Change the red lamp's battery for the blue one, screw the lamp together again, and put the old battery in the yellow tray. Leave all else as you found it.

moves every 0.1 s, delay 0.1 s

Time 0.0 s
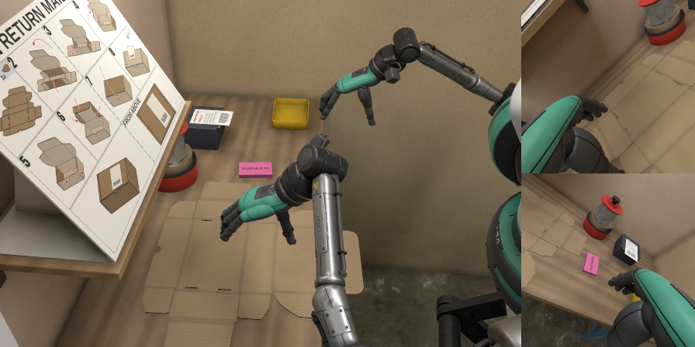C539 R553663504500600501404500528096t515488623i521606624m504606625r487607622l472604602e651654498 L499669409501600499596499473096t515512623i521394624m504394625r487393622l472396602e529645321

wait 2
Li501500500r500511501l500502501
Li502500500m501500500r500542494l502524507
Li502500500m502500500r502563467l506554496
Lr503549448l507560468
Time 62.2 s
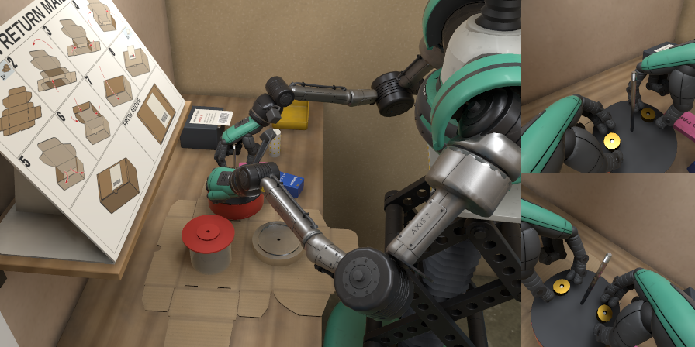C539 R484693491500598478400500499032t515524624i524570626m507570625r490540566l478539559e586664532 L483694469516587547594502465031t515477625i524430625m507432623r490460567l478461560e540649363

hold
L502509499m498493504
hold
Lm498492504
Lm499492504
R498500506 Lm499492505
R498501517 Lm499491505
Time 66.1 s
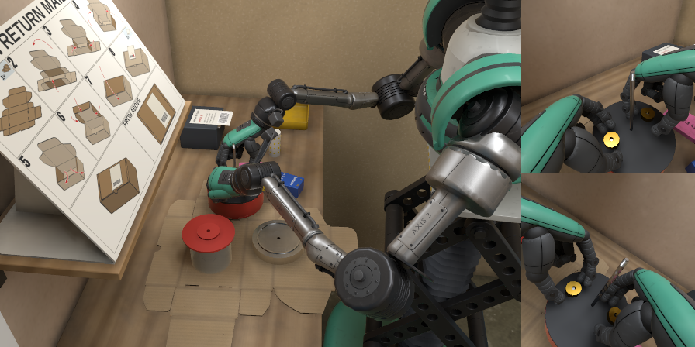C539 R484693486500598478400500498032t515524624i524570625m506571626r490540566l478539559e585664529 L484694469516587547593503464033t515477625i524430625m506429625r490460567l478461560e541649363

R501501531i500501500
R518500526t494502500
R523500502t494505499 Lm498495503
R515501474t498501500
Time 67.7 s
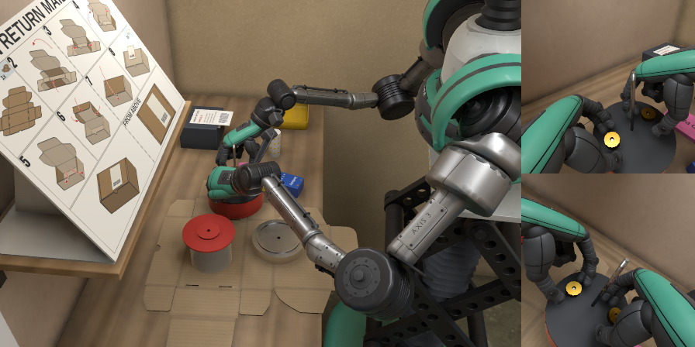C539 R484693486500598478400500498032t515524624i524570625m506571626r490540566l478539559e585665529 L484693469515587547593503464033t515477625i524430625m506429626r490460567l478461560e541649363

R501501531m500500499
R518500525t494502500m500501500
R523500502t493505499 Lm498496502
R515501474t498502499
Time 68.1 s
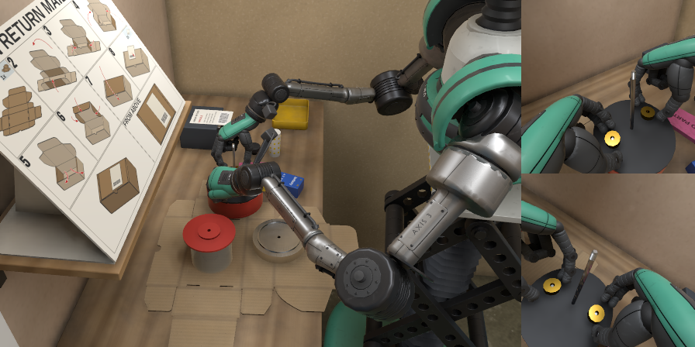C539 R484693496500598478400500498033t516522625i524570625m506570625r490540566l478539559e587663533 L484693469515587547593503464033t515477625i524430625m507429626r490460567l478461560e541649363

R498502465t500501500 L501511497
R480501476t501500500i500494499m500499500
R475501501m500496499
R483500524
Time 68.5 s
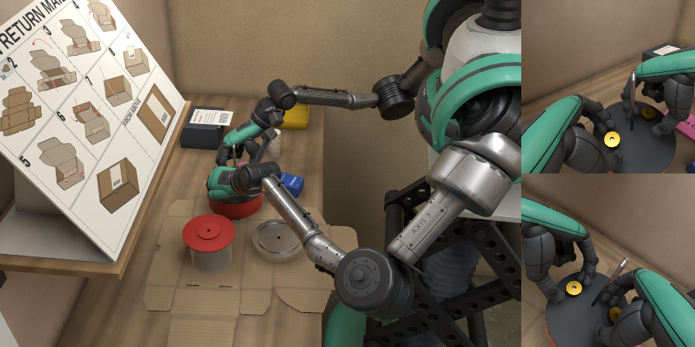C539 R484693486500598478400500498032t514524624i524570625m506571625r490540566l478539559e585665529 L484693469515587547593503464033t515477625i524430625m506429625r490460567l478461560e541649363

R501501531 Lm498496502
R518500526i500501500
R523500502t494505499e520503511 Lm498497502
R515501473t499502500e507505495 Lm498497502
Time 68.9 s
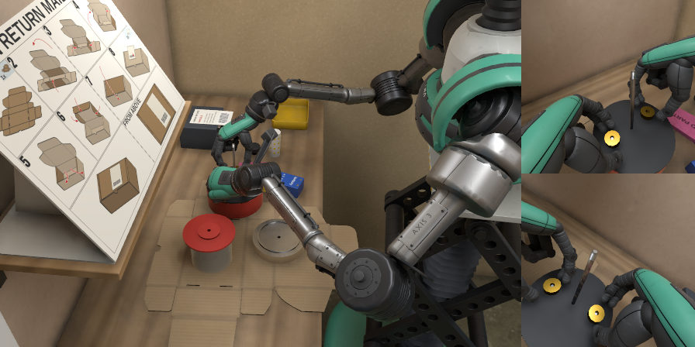C539 R484693496500598478400500498033t516522624i524570625m506570625r490540566l478539559e587663533 L484694469516587547593503464033t515477625i524430625m506428625r490460567l478461560e541649363

R498501465i500497500
R480501476t501500500m500499500 Lm498497503
R475501501
R483500524
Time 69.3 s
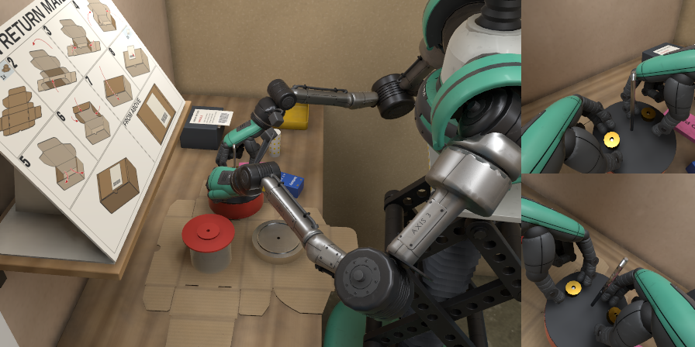C539 R484693487500598478400500498032t515524624i524570625m506571625r490540566l478539559e585664529 L484694469516587547593503464033t515477625i524430625m506429625r490460567l478461560e541649363

R501501531
R518500526
R523500503t493506499
R515501474t498502500 Lm499497502
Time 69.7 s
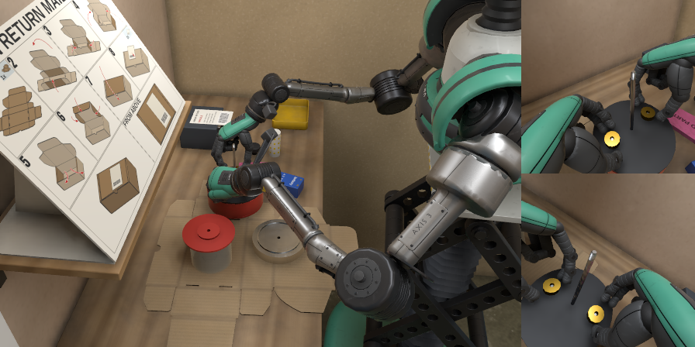C539 R484693495500598478400500498033t516522624i524570625m506570625r490540566l478539559e587663534 L484693469515587547593503464033t515477625i524430625m506429626r490460567l478461560e541649363

R497501465
R480501476t501500500i500494499
R475501501i500499500
R483500524
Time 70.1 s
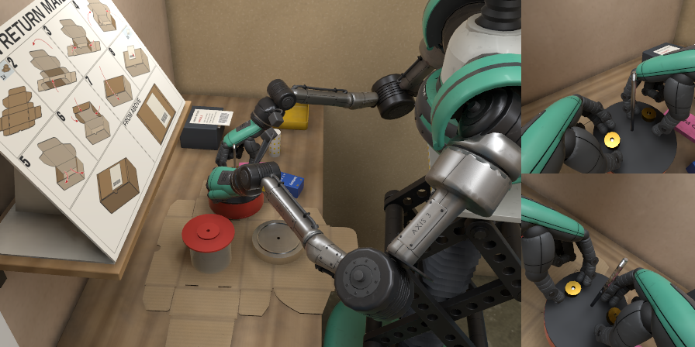C539 R484693487500598478400500498032t514524624i524570625m506571625r490540566l478539559e585664529 L484694469515587547593503464033t515477625i524430625m507430625r490460567l478461560e541649363

R497501531
R508500525t494503500
R510500507t493506499 Lm498498502
R507501488
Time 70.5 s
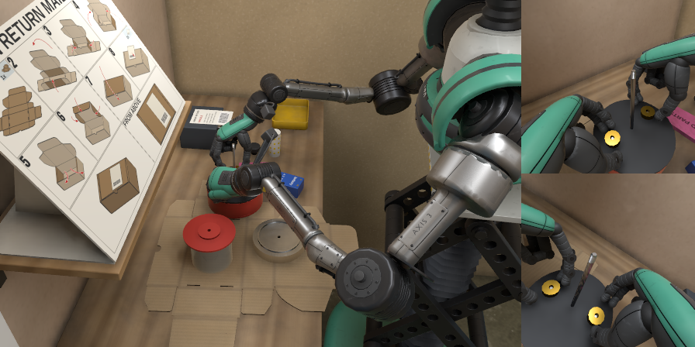C539 R482693495500598478400500498034t517521625i524570626m506570625r490540566l478539559e585663533 L484694469515587547593503464033t515477625i524430625m507428626r490460567l478461560e541649363

R502500482t500501500 Lm498498502
R500501488
Rt501499500
Lm497498502
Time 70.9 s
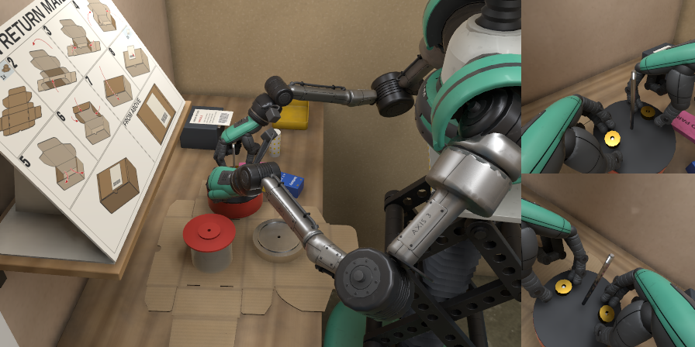C539 R484693491500598478400500497031t515524624i524570626m506570625r490540566l478539559e586664531 L484694469516587547593503464033t515477625i524430625m507429625r490460567l478461560e541649363

hold
hold
R498500512500501500500
R498500523 Lm498499502
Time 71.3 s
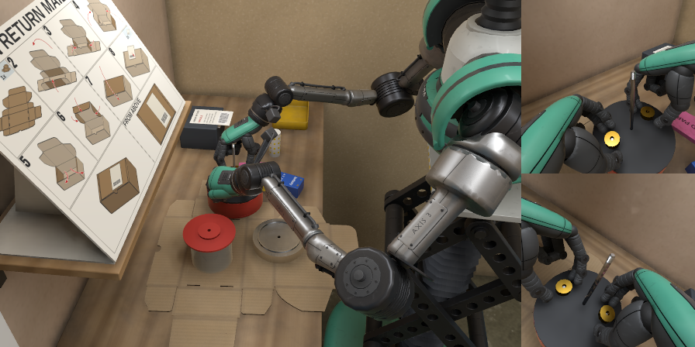C539 R484693491500598478400500497032t515523624i524570626m506570625r490540566l478539559e586664531 L484693470515587547593503464033t515477625i524430625m506429625r490460567l478461560e541649363

R505501520500501500500
R511501505
R510500480
R502500464
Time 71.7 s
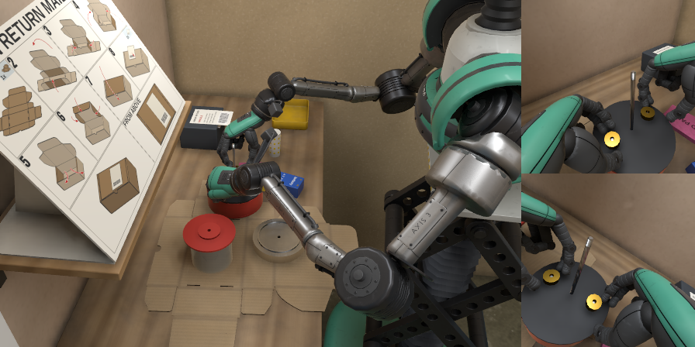C539 R486693497500598478400499499032t515523624i524570626m506570625r490540566l478539559e589663535 L484693470515587547593503464033t515477625i524430625m506429625r490460567l478461560e541649363

R487501467
R474501488 Lm499497502
R477500515m501499500
R491500530
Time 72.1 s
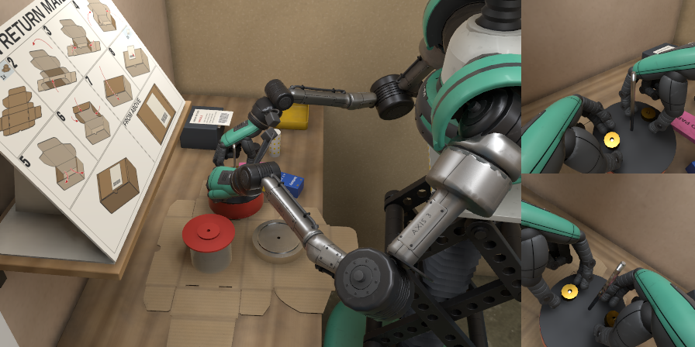C539 R482693487500598478400500499032t515523624i524570626m506570625r490540566l478539559e584664529 L484693469515587547593503464033t515477625i524430625m506430625r490460567l478461560e541649363

R511500530t496503500
R523500517t494508499
R520501487t497505500
R506501466t499501500
